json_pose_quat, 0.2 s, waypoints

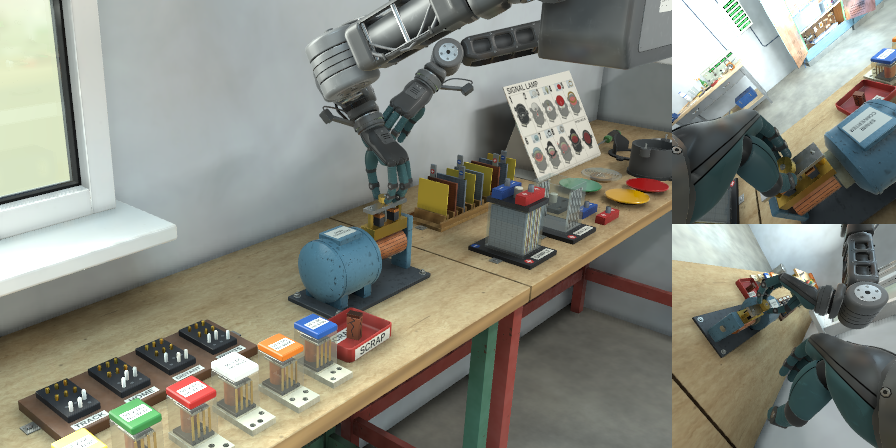R 533 -111 248, 39 10 -92, -17 98 4, 46, tips 15 16 125, 21 77 125, 4 78 125, -12 78 122. L 406 83 190, -1 -1 -100, 100 -8 -1, 22, tips 15 -28 124, 22 -64 125, 4 -66 125, -13 -59 122. Base. Camera -536 1266 707, 63 -69 -36, -74 -68 2
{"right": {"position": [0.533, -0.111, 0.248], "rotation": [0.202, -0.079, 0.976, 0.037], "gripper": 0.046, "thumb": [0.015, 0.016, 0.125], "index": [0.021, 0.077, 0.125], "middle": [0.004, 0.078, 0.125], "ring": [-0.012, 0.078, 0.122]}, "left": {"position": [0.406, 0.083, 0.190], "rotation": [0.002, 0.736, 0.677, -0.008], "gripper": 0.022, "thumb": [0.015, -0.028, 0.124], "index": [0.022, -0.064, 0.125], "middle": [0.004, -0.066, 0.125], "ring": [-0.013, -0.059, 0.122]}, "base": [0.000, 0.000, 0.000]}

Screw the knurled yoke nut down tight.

{"right": {"gripper": 0.047, "thumb": [0.015, 0.016, 0.124], "ring": [-0.012, 0.079, 0.122]}, "left": {"position": [0.406, 0.081, 0.191], "rotation": [0.001, 0.736, 0.677, -0.007], "gripper": 0.008, "thumb": [0.014, -0.035, 0.123], "index": [0.021, -0.059, 0.124], "middle": [0.005, -0.062, 0.124]}}
